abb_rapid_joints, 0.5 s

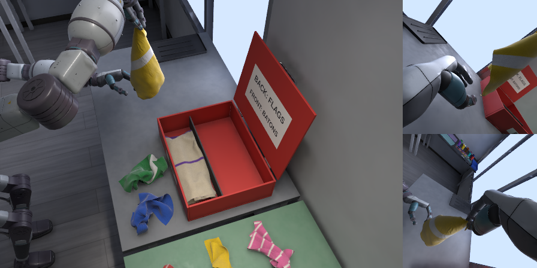R joints 140 17 -91 74 107 -62 -23, 836 135 462, 25 -7 -97, 24 97 -1, 0, tips 19 55 151, 28 67 155, 6 63 152. L joints 38 46 -24 112 13 -16 118, 752 191 101, 47 -87 -15, -88 -48 0, 36, tips 21 -30 153, 29 -86 154, 6 -87 155. Torso joints 405. Base. Camera 691 -1050 1254, 20 59 -78, 95 -32 0
T_ROB_R: MoveAbsJ [140.3,16.9,-90.5,73.6,106.7,-61.6,-22.7], vmax, fine, tool0;
T_ROB_R: g_MoveTo 0.0;
T_ROB_R: Set_thumb [18.9,54.7,150.9];
T_ROB_R: Set_index [28.3,67.5,154.6];
T_ROB_R: Set_middle [6.4,63.5,152.2];
T_ROB_L: MoveAbsJ [37.6,46.1,-24.0,112.3,12.6,-15.5,117.6], vmax, fine, tool0;
T_ROB_L: g_MoveTo 35.9;
T_ROB_L: Set_thumb [21.1,-29.9,153.0];
T_ROB_L: Set_index [29.5,-86.0,154.1];
T_ROB_L: Set_middle [5.9,-86.5,154.9];
Set_torso [404.7];
Set_base [0.0,0.0,0.0];

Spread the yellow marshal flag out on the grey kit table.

T_ROB_R: Set_thumb [24.7,76.8,140.8];
T_ROB_R: Set_index [28.7,47.3,145.5];
T_ROB_R: Set_middle [6.8,58.2,149.6];
T_ROB_L: MoveAbsJ [33.7,33.1,-17.3,115.0,3.1,-23.8,116.3], vmax, fine, tool0;
T_ROB_L: g_MoveTo 39.5;
T_ROB_L: Set_thumb [21.1,-28.0,153.0];
T_ROB_L: Set_index [29.5,-87.9,154.1];
T_ROB_L: Set_middle [5.9,-88.5,153.9];
Set_base [0.1,-0.1,0.0];
